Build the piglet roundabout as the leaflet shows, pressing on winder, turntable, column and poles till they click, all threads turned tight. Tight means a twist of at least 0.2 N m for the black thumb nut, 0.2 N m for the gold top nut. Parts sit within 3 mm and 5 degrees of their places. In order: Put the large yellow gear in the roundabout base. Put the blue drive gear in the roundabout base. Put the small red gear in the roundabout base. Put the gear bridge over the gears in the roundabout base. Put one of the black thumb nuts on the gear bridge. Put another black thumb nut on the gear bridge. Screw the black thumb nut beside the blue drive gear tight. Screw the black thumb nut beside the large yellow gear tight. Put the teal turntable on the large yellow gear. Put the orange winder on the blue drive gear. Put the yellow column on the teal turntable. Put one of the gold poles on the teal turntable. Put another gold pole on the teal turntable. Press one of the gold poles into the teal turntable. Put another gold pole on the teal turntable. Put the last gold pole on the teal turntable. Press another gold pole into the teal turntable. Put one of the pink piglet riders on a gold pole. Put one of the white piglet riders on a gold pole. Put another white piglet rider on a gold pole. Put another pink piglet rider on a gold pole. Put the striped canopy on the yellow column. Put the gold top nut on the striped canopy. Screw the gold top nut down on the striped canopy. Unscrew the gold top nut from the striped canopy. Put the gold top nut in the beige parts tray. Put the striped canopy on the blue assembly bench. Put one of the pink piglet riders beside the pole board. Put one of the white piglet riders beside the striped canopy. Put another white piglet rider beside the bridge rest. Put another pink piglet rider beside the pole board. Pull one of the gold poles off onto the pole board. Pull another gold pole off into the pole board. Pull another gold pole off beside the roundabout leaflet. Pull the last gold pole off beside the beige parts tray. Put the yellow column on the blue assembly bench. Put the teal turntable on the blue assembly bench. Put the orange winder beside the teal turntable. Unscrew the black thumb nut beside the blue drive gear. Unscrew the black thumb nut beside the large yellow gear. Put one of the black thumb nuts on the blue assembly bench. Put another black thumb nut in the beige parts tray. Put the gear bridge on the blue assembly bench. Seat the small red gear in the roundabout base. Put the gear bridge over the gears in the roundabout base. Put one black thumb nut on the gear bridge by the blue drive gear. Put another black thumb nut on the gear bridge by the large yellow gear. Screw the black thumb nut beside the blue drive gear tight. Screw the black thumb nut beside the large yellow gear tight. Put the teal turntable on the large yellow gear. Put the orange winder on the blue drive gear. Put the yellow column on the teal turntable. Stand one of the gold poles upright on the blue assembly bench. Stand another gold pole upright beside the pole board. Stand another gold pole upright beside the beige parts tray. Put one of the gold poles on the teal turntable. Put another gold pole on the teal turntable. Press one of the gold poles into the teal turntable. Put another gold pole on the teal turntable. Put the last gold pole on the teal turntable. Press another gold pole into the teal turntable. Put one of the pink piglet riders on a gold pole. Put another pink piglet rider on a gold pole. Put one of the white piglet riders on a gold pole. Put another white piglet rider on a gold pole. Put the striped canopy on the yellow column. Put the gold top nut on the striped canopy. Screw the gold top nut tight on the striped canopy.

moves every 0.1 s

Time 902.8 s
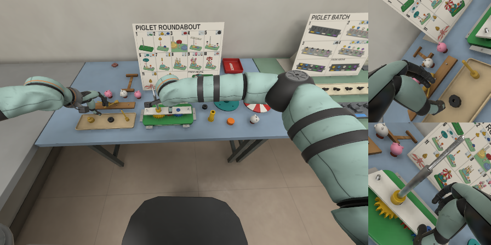C557 R484610344499600500490500599030t513510591i513569591m505536562e559553303 L414607336500600500484500401035t513485604i520437605m505436605e370539255 E501546

L501498499
R501498499
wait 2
Rt501499503i500502505m500500504
Rt503493509i502509511m499504518
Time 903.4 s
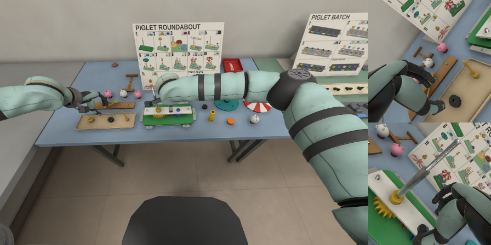C557 R484610344500600500489500599031t513510591i513570592m505536563e559552303 L414607336500600500484500401035t513485604i520437605m505436605e370539255 E501546

Rt501487513i502516513m499522536
Rt499482509i504516507m500541537
Rt499487504i505507502m501543525
Rt499492500i505502499m501535508
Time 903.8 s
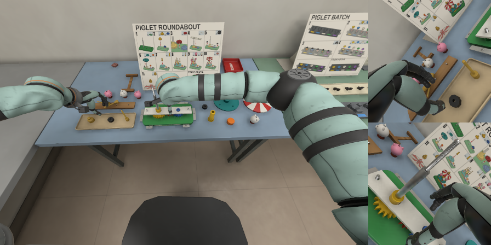C557 R484610344500600500489500599073t514493604i517587605m505570604e559552303 L414607336500600500484500401035t513485604i520437605m505436605e370539255 E501546

Rm501519501
Rt499498500
hold
hold
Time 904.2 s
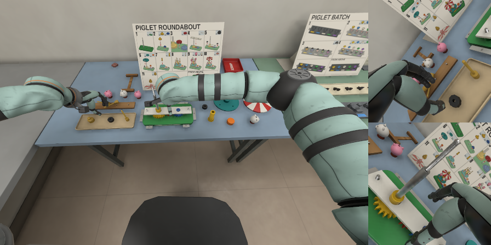C557 R484610344500600500489500599081t513489603i520585606m505589605e559552303 L414607336500600500484500401035t513485604i520437605m505436605e370539255 E501546

R514496503500497500500t500503501i501500500m500498500
R528493507500493500500t500508501i500494500m500492500
R540492510500490500500t500513501i500491500m500488500
R547494512500489500500t500514500i500492499m500488500e544495493
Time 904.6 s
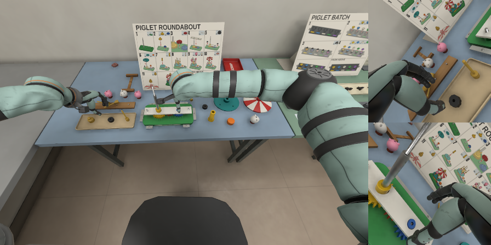C557 R495608347500600500479500598071t513497605i520579606m505582605e571551302 L414607336500600500484500401035t513485604i520437605m505436605e370539255 E501546

R549499513500488500500t500511500i500492499m500488500
R548505513500487500500t500512500i500490500m500488500
R547511513500487500500t500507500i500489500m500488500
R544515512500489500500t500506500i500495500m500495500
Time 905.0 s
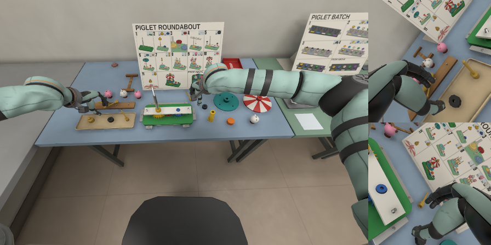C557 R515610353500600500461500592044t513511605i520568606m505567606e589552296 L414607336500600500484500401035t513485604i520437605m505436605e370539255 E501546

R533517509500492499500t500504500i500496500m500496500
R520516505500495499500
R510510502500497500500i500497500m500497500
Rt500508499i500494499m500495499
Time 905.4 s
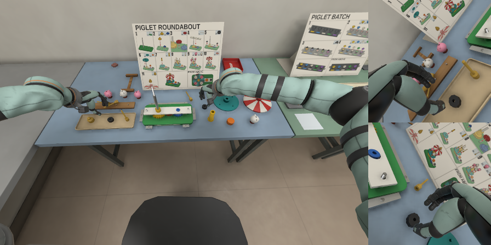C557 R525617356500600500453500588037t513514605i520564606m505563606e595555293 L414607336500600500484500401035t513485604i520437605m505436605e370539255 E501546

Rt500501500i500498500m500499500
Ri500501500m500501500
hold
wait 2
R500499498
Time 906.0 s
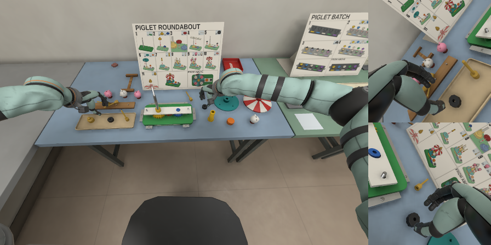C557 R525617356500600500453500588035t513516605i520563605m505563605e595555293 L414607336500600500484500401035t513485604i520437605m505436605e370539255 E501546

hold
R500498499
hold
hold
R501509498
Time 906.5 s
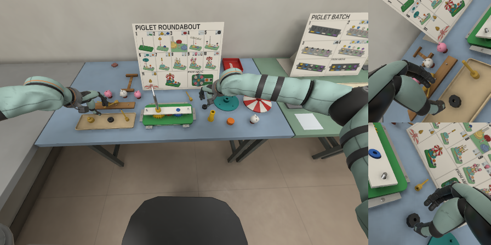C557 R525618356500600500453500588035t513515605i520563605m505563605e595555293 L414607336500600500484500401035t513485604i520437605m505436605e370539255 E501546

R502519498
R502519499
R501514499
R500507499
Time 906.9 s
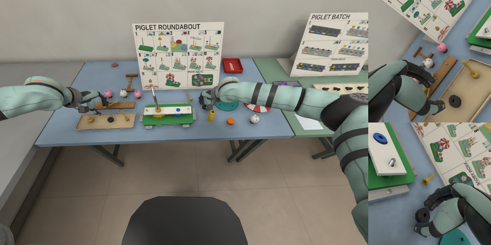C557 R525626356500600500452500588035t513515605i520563605m505563605e594560293 L414607336500600500484500401035t513485604i520437605m505436605e370539255 E501546

hold
hold
hold
Rt500505500i500495500m500495500
hold
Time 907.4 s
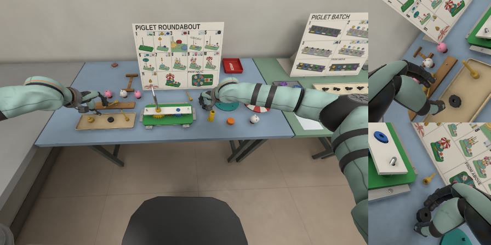C557 R525626356500600500453500588031t513517605i520561605m505561605e594560293 L414607336500600500484500401035t513485604i520437605m505436605e370539255 E501546

Rt500505500i500495500m500495500
Rt500504500i500495500m500495500
Rt500504500i500495500m500495500
Rt500504500i500495500m500495500
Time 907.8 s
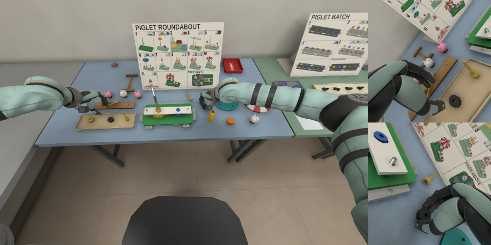C557 R525626356500600500453500588022t513521605i520555606m505556606e594560293 L414607336500600500484500401035t513485604i520437605m505436605e370539255 E501546

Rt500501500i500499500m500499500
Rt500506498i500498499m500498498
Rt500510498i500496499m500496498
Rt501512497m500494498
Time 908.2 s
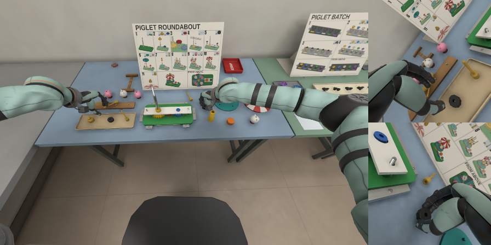C557 R525626356500600500453500588021t513522604i520555606m506556605e594560293 L414607336500600500484500401035t513485604i520437605m505436605e370539255 E501546

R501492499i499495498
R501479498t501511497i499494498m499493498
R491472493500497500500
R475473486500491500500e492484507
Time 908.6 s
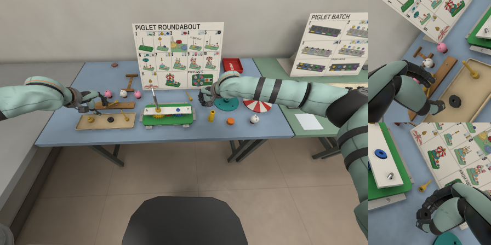C557 R522618354500600500449500586019t513523604i521554605m505554605e594557293 L414607336500600500484500401035t513485604i520437605m505436605e369539255 E501546

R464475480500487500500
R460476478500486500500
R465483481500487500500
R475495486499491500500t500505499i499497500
